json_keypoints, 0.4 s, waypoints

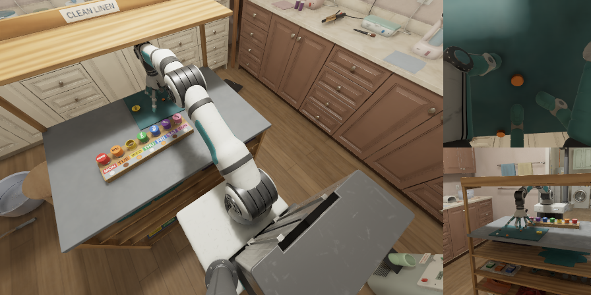R 785 -2 34, 1 0 -100, 87 49 1, 57, tips 0 -45 146, 113 -36 129, 20 27 136, -19 26 134, -113 -36 129. Base. Camera 0 147 676, 43 -30 -85, -58 -82 0
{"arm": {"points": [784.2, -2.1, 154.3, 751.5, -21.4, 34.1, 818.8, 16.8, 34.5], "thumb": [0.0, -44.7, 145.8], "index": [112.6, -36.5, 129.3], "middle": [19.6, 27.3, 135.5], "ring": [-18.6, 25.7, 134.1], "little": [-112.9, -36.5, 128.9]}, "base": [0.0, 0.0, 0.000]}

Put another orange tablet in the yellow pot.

{"arm": {"points": [784.7, -2.2, 150.0, 760.5, -16.3, 29.9, 810.2, 11.0, 30.1], "thumb": [0.0, -26.9, 132.6], "index": [112.8, -36.4, 129.4], "middle": [14.5, 20.0, 132.2], "ring": [-14.9, 20.6, 132.1], "little": [-113.0, -36.4, 128.8]}}
